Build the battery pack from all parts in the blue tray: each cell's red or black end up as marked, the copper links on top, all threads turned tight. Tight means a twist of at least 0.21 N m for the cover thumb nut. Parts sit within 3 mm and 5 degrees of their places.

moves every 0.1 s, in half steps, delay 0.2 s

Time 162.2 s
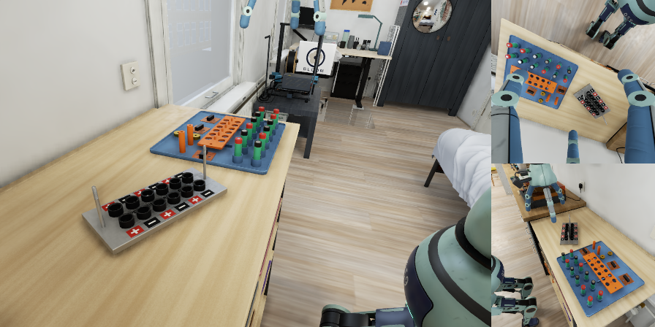C529 R522506402499600500466500406142t500418647i571541647m429541647e585441342

hold
B503497500
B510491500
B519483500
B526476499
B529472499
B529473499
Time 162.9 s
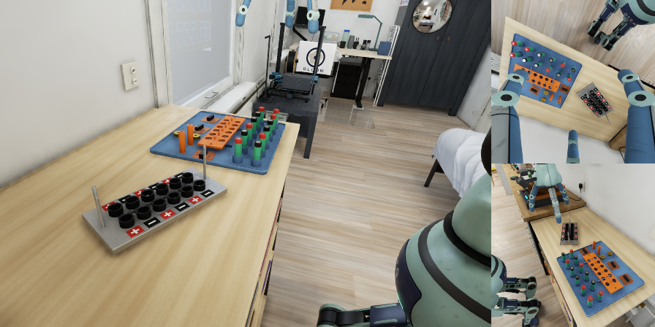C529 R518505411499600500466500406142t500418647i571541647m429541647e581441351

B524478500
B516486500
B506494500
hold
hold
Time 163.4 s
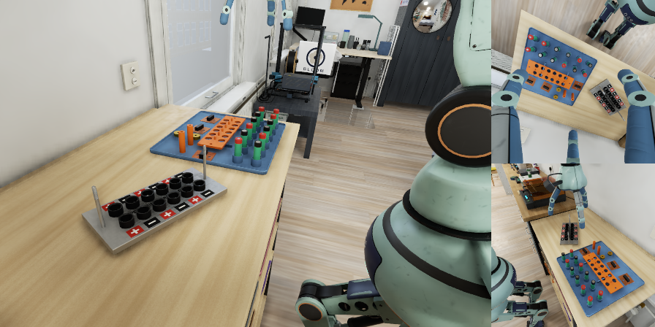C529 R510506425500600500465500406142t500418647i571541647m429541647e574441364

hold
hold
hold
hold
R484500501500494500500t500505500i495497500m505497500
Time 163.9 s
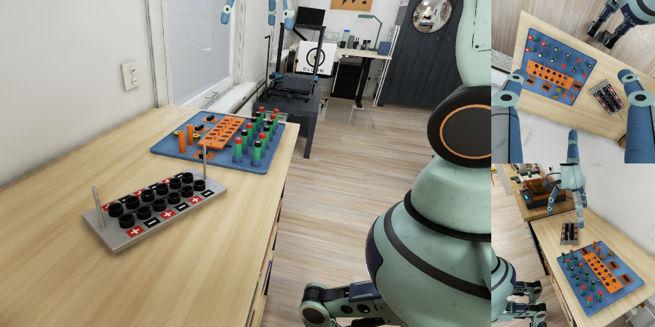C529 R511506424499600500465500406142t500418647i571541647m429541647e574441364

R463506504500488500500t500512500i490494500m510494500
R442532504500480500500t500511500i490494500m510494500
R428556505500472500500t500509499i491495499m509495499
R422570504500470500500t500506500i491495500m509495500
R422576506500470500500t500505500i490495500m510495500
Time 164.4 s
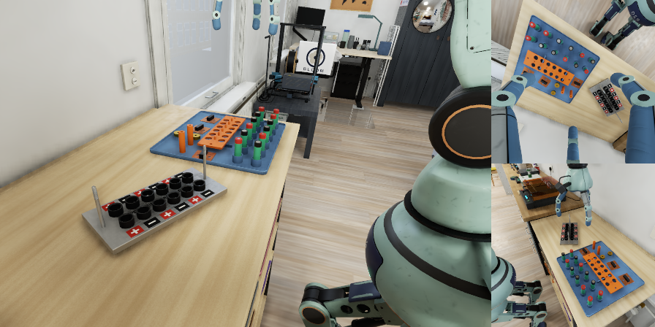C529 R500512425500600500480500402120t500431647i559534647m441534647e566445370

R426574505501470502500t500506500i490494500m510494500
R428576505501472502500t500507500i490494500m510494500
R430578504501472502500t500508500i490494500m510494500
R430580506501470502500t500508500i490494500m510494500
R433582507501470502500t500508500i490494500m510494500
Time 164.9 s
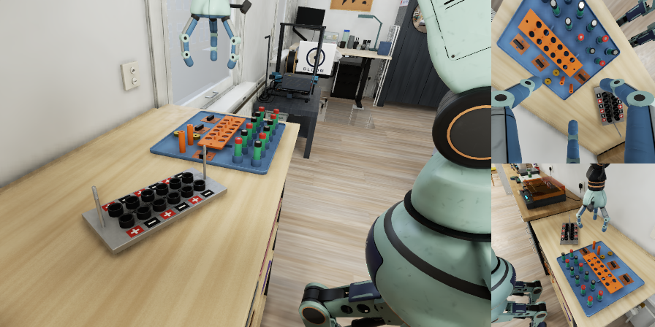C529 R477535427500600500511500401087t500443647i542524647m458524647e550454379

R441582505501472502500t500509500i490494500m510494500
R459572503501478502500t500509500i489494500m511494500
R479558500501486502500t500511500i489494500m511494500
R492536501t500512500i489494500m511494500
R498516501500498500500t500512500i495497500m505497500
